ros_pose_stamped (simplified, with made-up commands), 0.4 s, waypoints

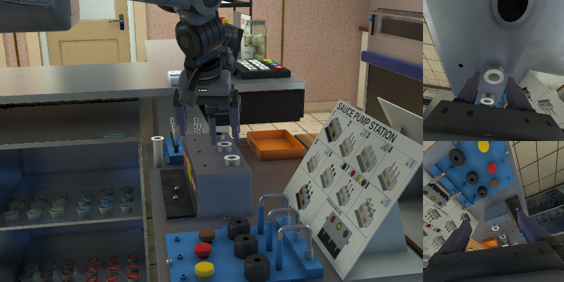R 361 -341 280, 11 35 -93, -95 30 0, 94. L 456 -8 144, -1 -34 -94, 100 -1 0, 54. Base. Camera 217 -1286 561, 15 94 -31, 99 -16 -2
right_pose: {position: {x: 0.3610, y: -0.3411, z: 0.2802}, orientation: {x: -0.582, y: 0.792, z: 0.108, w: 0.150}}
right_gripper: {position: 0.0940}
left_pose: {position: {x: 0.4559, y: -0.0085, z: 0.1440}, orientation: {x: 0.700, y: 0.692, z: -0.126, w: 0.121}}
left_gripper: {position: 0.0538}
base: {forward: 0.0000, left: 0.0000, turn_left: 0.000}

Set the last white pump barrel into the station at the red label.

left_pose: {position: {x: 0.4551, y: -0.0071, z: 0.1480}, orientation: {x: 0.700, y: 0.692, z: -0.125, w: 0.122}}
left_gripper: {position: 0.0548}
